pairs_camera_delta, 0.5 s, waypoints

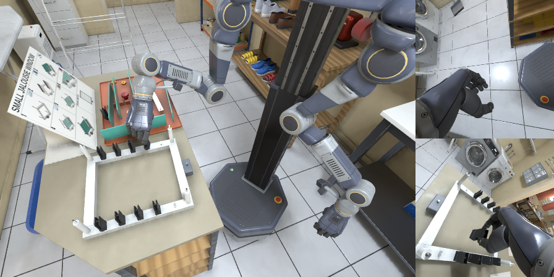R -213 -1 709, -24 64 73, 6 76 -64, 9, tips 15 31 124, 15 63 125, 7 45 63, -10 42 56, -22 41 51. L 456 323 836, 25 33 91, 57 -81 14, 38, tips 15 -20 124, 21 -73 125, 4 -74 125, -12 -74 122, -28 -76 110. Base. Camera 1547, 1 -64 -77

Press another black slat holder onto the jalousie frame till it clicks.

R: position x=+99 y=+144 z=-100 rotation rx=+0.1 ry=-8.6 rz=-9.7 grip=-9 thumb thumb_x=+5 thumb_y=+38 thumb_z=-19 index index_x=+8 index_y=-38 index_z=-21 middle middle_x=+0 middle_y=+0 middle_z=+0 ring ring_x=+0 ring_y=+0 ring_z=+0 little little_x=+0 little_y=+0 little_z=+0 | L: grip=+1 thumb thumb_x=+0 thumb_y=+0 thumb_z=+0 index index_x=+0 index_y=+0 index_z=+1 middle middle_x=+0 middle_y=+0 middle_z=+0 ring ring_x=+0 ring_y=+0 ring_z=+0 little little_x=+0 little_y=+0 little_z=+0 | base forward=+0 left=+0 turn_left=+0.0
